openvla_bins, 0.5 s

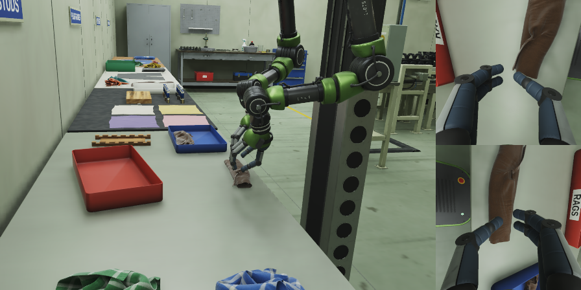R 83 25 1425, -40 91 -13, -77 -41 -48, 17, tips 0 -18 146, 12 16 147, -12 16 147. L 72 69 1253, -47 78 41, 88 38 30, 17, tips 0 17 145, 12 -16 146, -12 -16 146. Base. Camera 1316, 4 -96 -29

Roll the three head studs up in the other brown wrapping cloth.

144 136 133 128 101 114 35 128 128 128 128 128 128 128 128 128 155 121 177 125 162 146 35 128 129 129 128 128 129 128 128 129 128 128 128
